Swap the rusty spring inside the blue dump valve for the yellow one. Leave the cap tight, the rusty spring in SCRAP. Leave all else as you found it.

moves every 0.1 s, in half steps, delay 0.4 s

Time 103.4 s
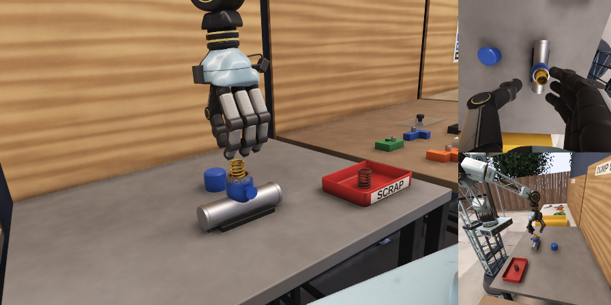C517 R499539407500600500553500415059t500461676i530537678m500543678r470538678e587418352

R471530576m500498500
R479554555503502501500m500497500
R489580534e488550544
R495590518e494548538
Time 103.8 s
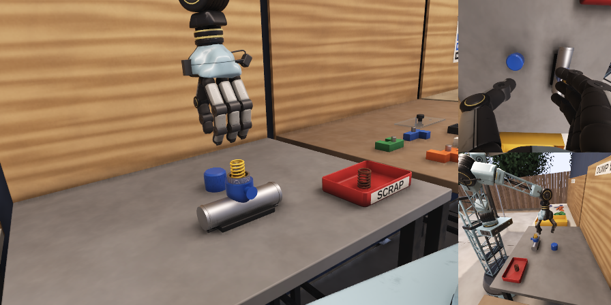C517 R491538427500600499552499415080t500449676i530549678m500553678r470549678e580427366

R499576506
R498548501
R500522500
hold
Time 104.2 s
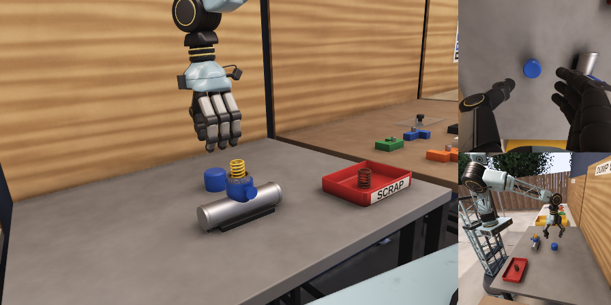C517 R486548440500600499551499414079t500448676i530549678m500551678r470549678e574437376

hold
hold
hold
hold
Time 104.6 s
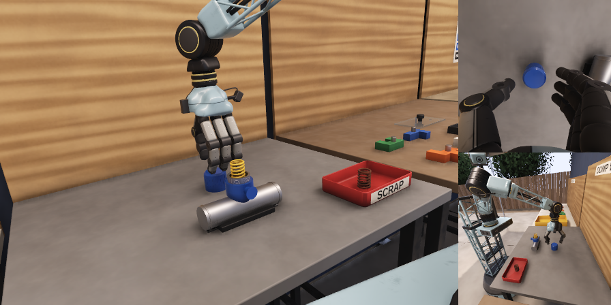C517 R486559441500600500551500414078t500448676i530549678m500550678r470549678e573443380

R502514499t500501500r500499500
R500532500t500504500i500498500m500498500r500498500
R500548500t500501500i500499500m500499500r500499500
R500552500t500503500i500498500m500499500r500499500
R499542498t500499500i500499500m500498500
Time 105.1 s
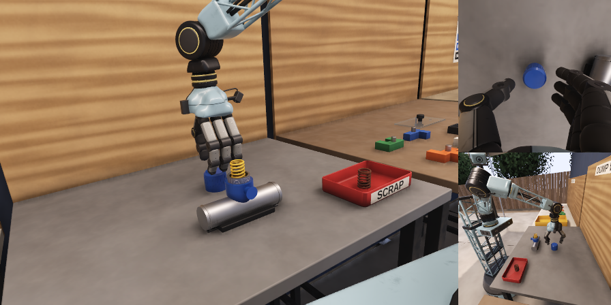C517 R486560441500600500551500414078t500448676i530549678m500550678r470549678e573443380

R499530498
R500516500t500499500m500499500
hold
hold
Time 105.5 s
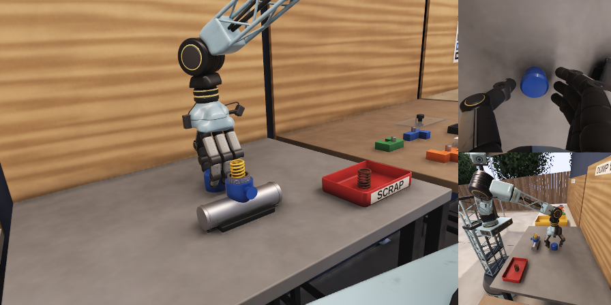C517 R486569441500600500551500414075t500451676i530548678m500549678r470548678e572446383

hold
hold
Rt500502500i500498500m500498500r500498500
Rt500505500i500495500m500495500r500495500
Rt500509500i500492500m500491500r500492500
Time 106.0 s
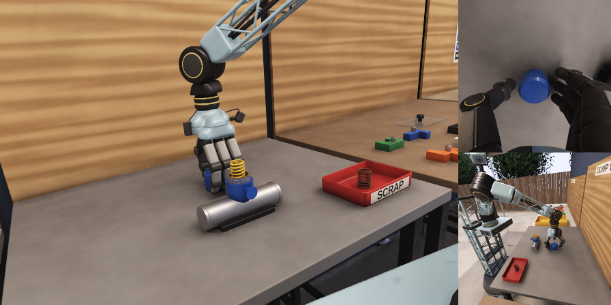C517 R486572441500600500551500414075t500450676i530548678m500548678r470548678e571448384

Rt500511500i500489500m500489500r500489500
Rt500512500i500488500m500489500r500488500
Rt500512500i500488500m500489500r500488500
Rt500499500i500488500m500499500r500488500
R500500500i500489500m500500499r500489500
Rt500498499i500489500r500489500
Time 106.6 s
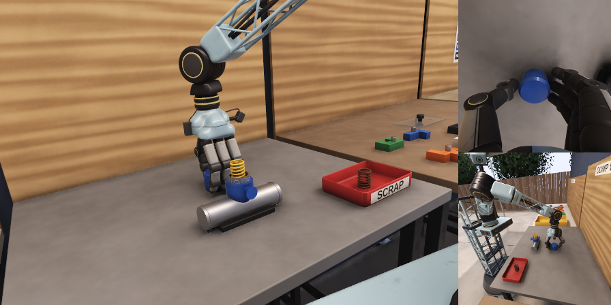C517 R486572441500600500551500414056t500459676i530538678m500539678r470539678e571448384

Ri500493500r500489500
Rt500513497i500497498m500493499r500497498
Rt500525493i500493496m500487497r500495496
Rt500534489i500489494m500483496r500491495
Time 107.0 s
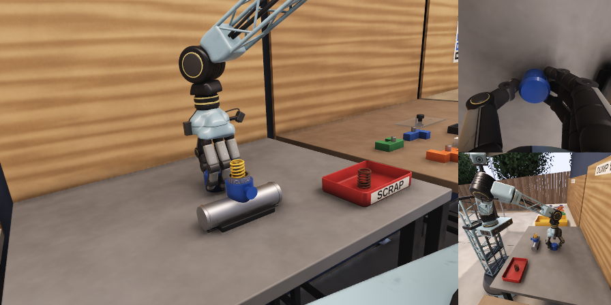C517 R486572441500600500551500414055t500460676i530524678m500538678r470525678e571448384

Rt500530490i500487495m500482496r500489496
Rt500529490i500485494m500480495r500488496
Ri500485495m500479495
hold
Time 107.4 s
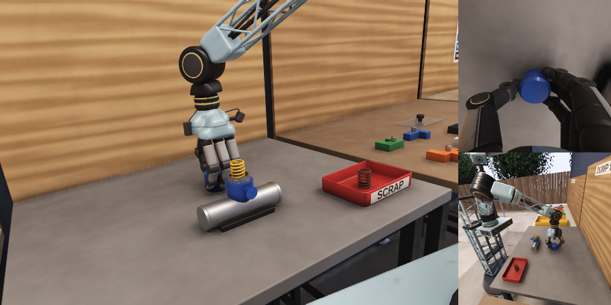C517 R486572441500600500551500414050t500463675i530522677m500537678r470521677e571448384

hold
R500482500e505496497
R500460500e508486490
R501432497500498500500e509472482
R499416496500494500500
R502402492500490500500
R505398489500486500500
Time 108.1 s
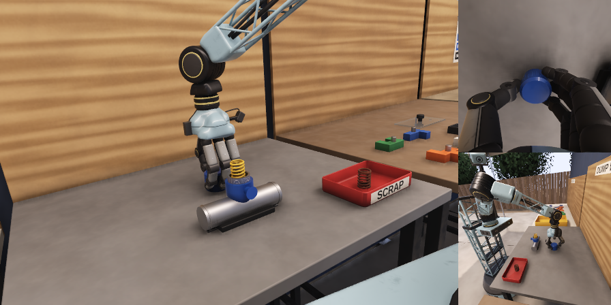C517 R486571441500600500551500414049t500464675i530522677m500537678r470520677e572448384

R508402480500482500500
R511414469497482499500e523464463
R517440453497484499500e531468463
R523468437499484498500e536468460
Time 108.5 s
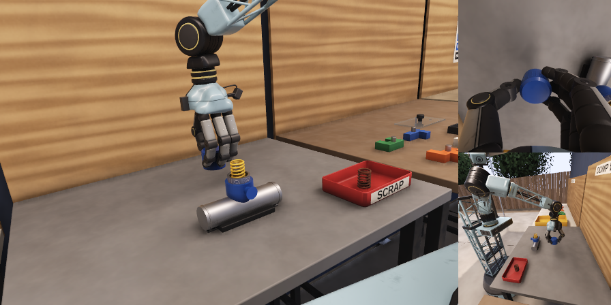C517 R486555440500600501555501416049t500464675i530522677m500537678r470520677e574440378

R529488421500482500500e538464453
R533496409498482501500e542464448
R537502404498484501500e543466445
R535506405499484498500e541470446
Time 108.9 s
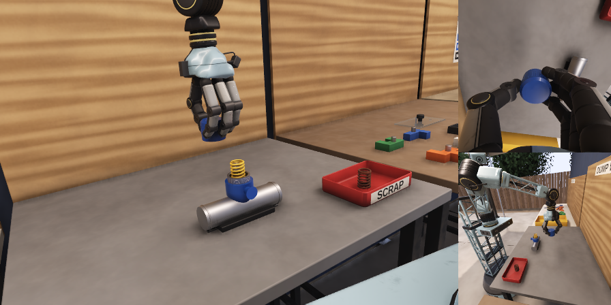C517 R488538435500600500563501423049t500464675i530522677m500537678r470520677e579431370

R530514415499488498500e532478455
R526524430497492499500e525486469
R516534458
R506538484t500528491m500478495r500490497
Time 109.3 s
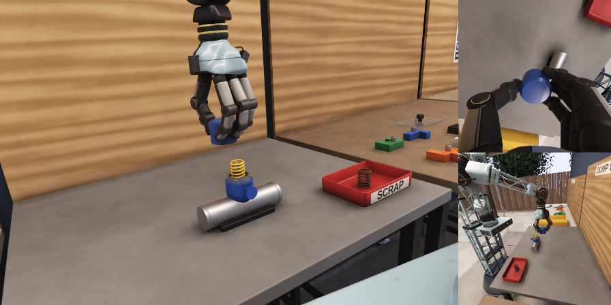C517 R496536416500600501574501432049t500464675i530522677m500537678r470520677e588423359

R501536497
R499526498
R500514500
hold
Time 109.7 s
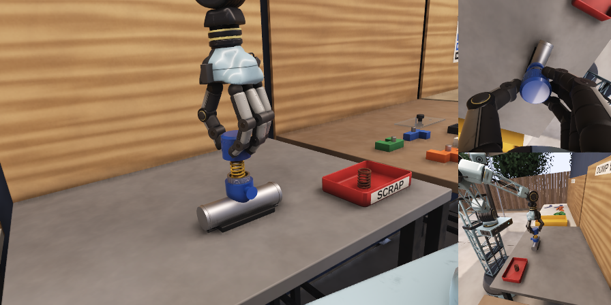C517 R501540401500600501578500437049t500464675i530522677m500537678r470520677e593420352

hold
hold
hold
R500502500499500498500
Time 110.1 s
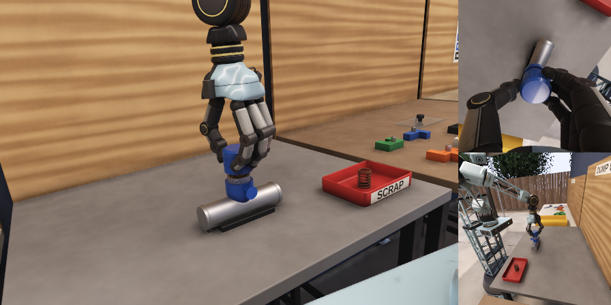C517 R501546401500600500578500437049t500464675i530522677m500537678r470520677e592422355

R498506501496500498500
R497508499
R498510501497500499500
R502510499
R500510500
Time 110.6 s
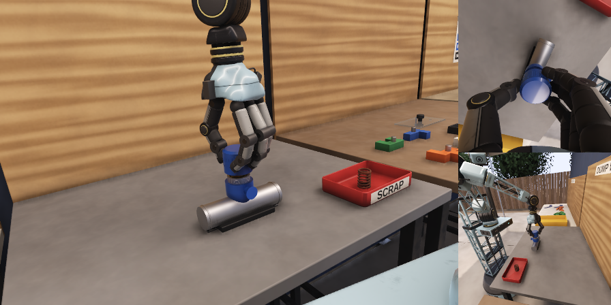C517 R501547401501600500578499437049t500464675i530522677m500537678r470520677e592422355

R500508500
R499506498
R500504500
hold
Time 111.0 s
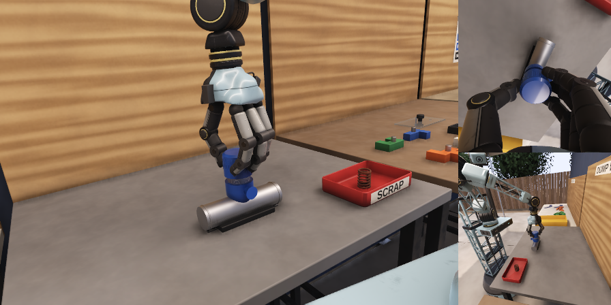C517 R501549401501600498578497437049t500464675i530522677m500537678r470520677e591424357

hold
R500500500500510500500
R500500500502524499500
R500500500502544499500
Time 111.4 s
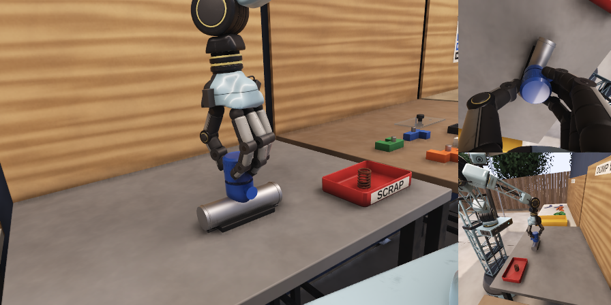C517 R501550401501600498578498437049t500464675i530522677m500537678r470520677e591424358

R500500500502562499500
R500500500501580497500
R498500501501592497500
R497500499502598499500
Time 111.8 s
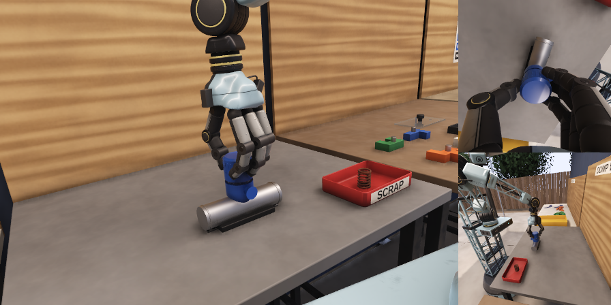C517 R501550401502600498570497429049t500464675i530522677m500537678r470520677e590423357

R499500498503602498500e451464473
R497500499503604498500
R497500499503604498500
R497500499503602498500m500478494r500491497
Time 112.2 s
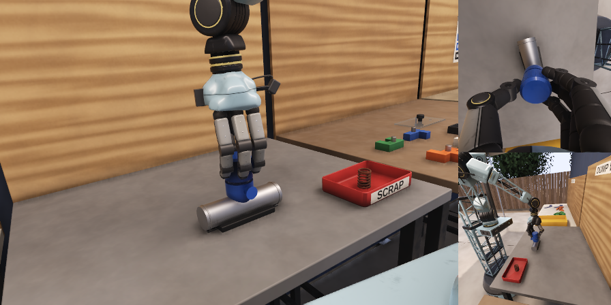C517 R501550401502600497517497402049t500465675i530522678m500537678r470520677e581416353

R497500499501602497500
R498500501501602497500
R498500501502602496500
R498500501503600498500
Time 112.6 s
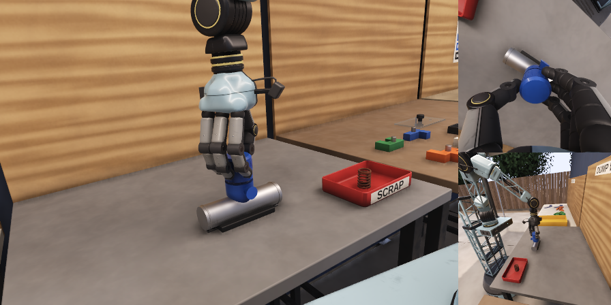C517 R501550401501600498445499417049t500464675i530522677m500537678r470520677e571408346

R498500501503598498500
R498500501502598496500
R498500501502598496500e463492488
R498500501502600496500
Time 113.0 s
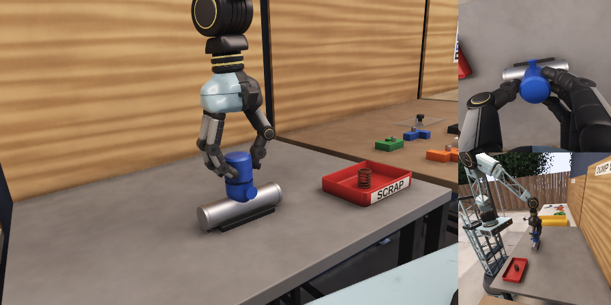C517 R502550401501600497405500467049t500464675i530521677m500537678r470519677e560403341

R498500501501600497500t500530490i500487495r500493498
R498500501501598497500
R498500501501596497500
R498500501499596496500
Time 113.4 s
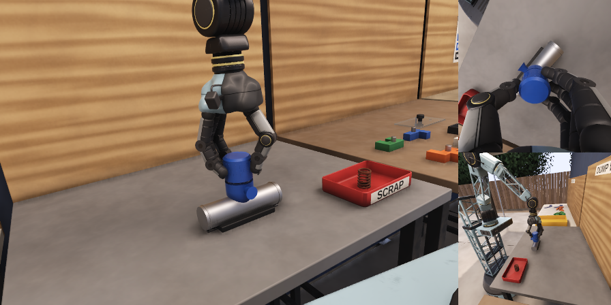C517 R502550401501600498411502546049t500463675i530521677m500536677r470519676e552400337

R498500501499596496500
R500500500501594497500
R500500500501594497500
R500500500501594497500
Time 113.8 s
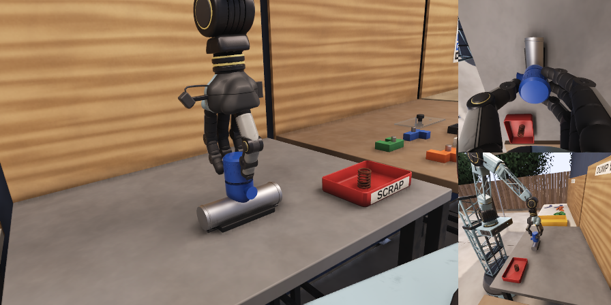C517 R502550401501600498464502593049t500463675i530520677m500536677r470519677e546398334

R500500500501594497500e479500494
R500500500501594497500
R500500500501594497500
R500500500501596497500
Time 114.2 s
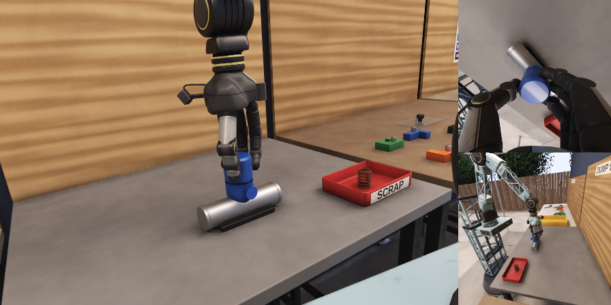C517 R502550401501600498532502595049t500463675i530521677m500536677r470519677e539398331

R500500500501596497500
R500500500501594497500
R500500500501594497500
R500500500501594497500
